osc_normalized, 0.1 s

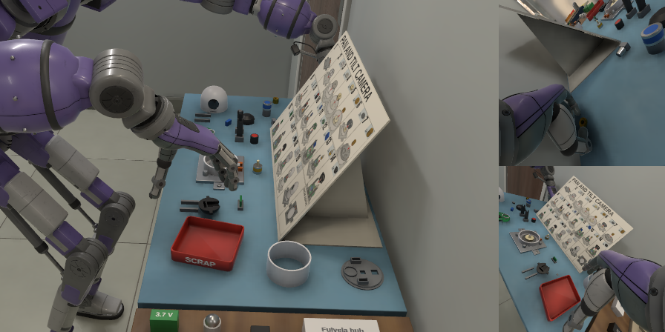R 465 -365 153, 0 -1 -100, 82 57 0, 96, tips 15 -12 123, 21 106 124, 4 106 125, -13 107 122. L 690 247 1, 23 6 -97, -25 97 0, 15, tips 17 -26 106, 17 -69 107, 6 -44 74, -10 -40 66. Base. Camera 643 -1013 633, -11 83 -55, 98 17 6

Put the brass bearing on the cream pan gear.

[0.000, 0.000, 0.000, 0.000, 0.000, 0.000, -1.00, 0.000, 0.000, 0.000, 0.000, 0.000, 0.000, 0.000, 0.000, 0.000, 0.000, 0.000, 0.000, 0.002, 0.003, -0.013, 0.000, 0.000, 0.000, 0.69, 0.000, 0.000, 0.000, 0.000, 0.000, 0.000, 0.000, 0.000, 0.000, 0.000, 0.000, 0.000, 0.000, 0.000, 0.000]
